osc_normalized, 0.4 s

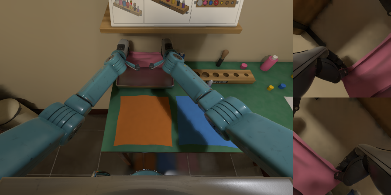R 737 -91 879, 58 -1 -81, 81 -1 58, 0, tips 15 30 123, 21 43 123, 4 44 124. L 731 105 879, 59 -1 -81, -81 1 -59, 0, tips 18 -46 122, 21 -59 126, 4 -52 123. Base. Head 0 57. Camera 134 0 1361, 54 0 -84, 0 -100 0

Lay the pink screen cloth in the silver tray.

[-0.027, 0.002, -0.105, 0.000, 0.038, 0.000, 1.00, 0.000, 0.000, 0.000, 0.000, 0.000, 0.000, 0.000, 0.000, 0.000, -0.025, 0.001, -0.107, -0.002, 0.042, 0.001, 1.00, 0.000, 0.000, 0.000, 0.000, 0.000, 0.000, 0.000, 0.000, 0.000, 0.000, 0.000, 0.000, 0.000, 0.000]
